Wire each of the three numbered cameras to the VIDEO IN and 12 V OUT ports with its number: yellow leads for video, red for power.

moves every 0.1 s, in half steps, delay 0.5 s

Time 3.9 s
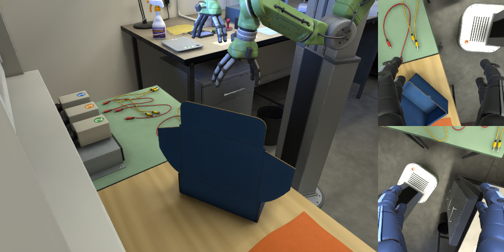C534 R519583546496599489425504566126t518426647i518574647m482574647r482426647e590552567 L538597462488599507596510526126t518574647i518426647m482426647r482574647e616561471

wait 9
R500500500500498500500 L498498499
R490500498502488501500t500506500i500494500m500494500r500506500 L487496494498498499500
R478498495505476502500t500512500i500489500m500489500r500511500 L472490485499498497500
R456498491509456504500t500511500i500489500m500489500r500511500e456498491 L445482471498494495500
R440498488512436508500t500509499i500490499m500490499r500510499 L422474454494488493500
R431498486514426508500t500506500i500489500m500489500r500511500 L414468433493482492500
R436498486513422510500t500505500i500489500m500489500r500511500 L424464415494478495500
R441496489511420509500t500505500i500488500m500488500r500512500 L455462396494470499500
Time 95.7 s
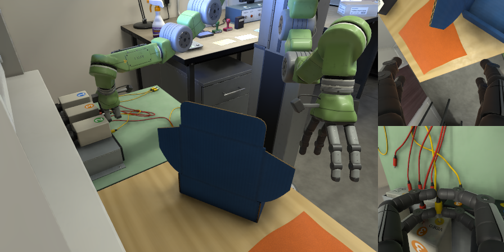C534 R420633466481591538547542422000t518489627i518501627m482507631r482485631e485569497 L572599358496594466496534594126t518574647i518426647m482426647r482574647e583580445

Rt500496502i500503502m500497498r500504498
R498494499t500496502i500504502
R500492500
R501492498t500505498i500494496m500490494r500511495
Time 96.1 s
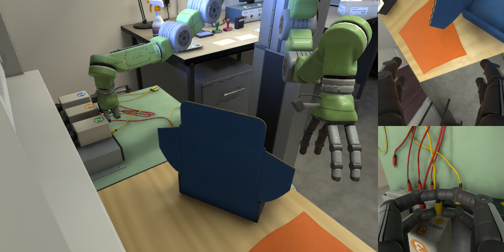C534 R419633466481591538547542422000t518490627i518501627m482507630r482485630e485568497 L573599358496594466496534594126t518574647i518426647m482426647r482574647e583580445

R499492497t500513492i500482487m500480485r500521487
R496494498t500518487i500476479m500472476r500529478
R495496498t500514491i500481484m500475479r500526481
Rt500509495i500486489m500479485r500521487
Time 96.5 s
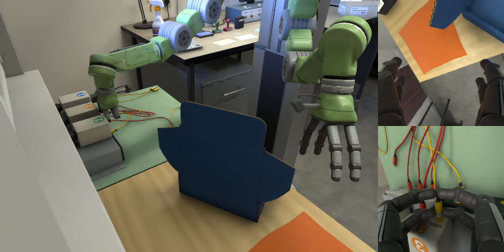C534 R419632465481591538547542422002t518486629i518504629m482508631r482484631e485568497 L572599358496594466496534594126t518574647i518426647m482426647r482574647e583580445

Rt500504498i500491494m500484490r500516491
Rt499500500i500497498m500490494r500510495
Rt500496502i500503501m500496498r500504498
Rt500496502i500504502m500497498r500503499
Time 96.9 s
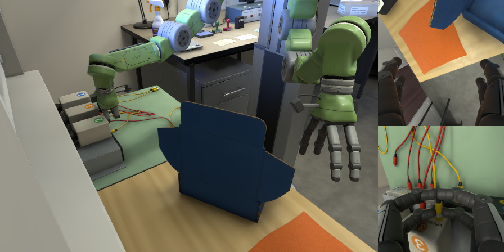C534 R419632465481591538547542422000t519490627i518501627m482507630r482485630e484567496 L572599358496594466496534594126t518574647i518426647m482426647r482574647e583580445

hold
Rt500505497i500493496m500489493r500512494
Rt500514491i500482486m500479484r500522485
Rt500518488i500476479m500472476r500529478
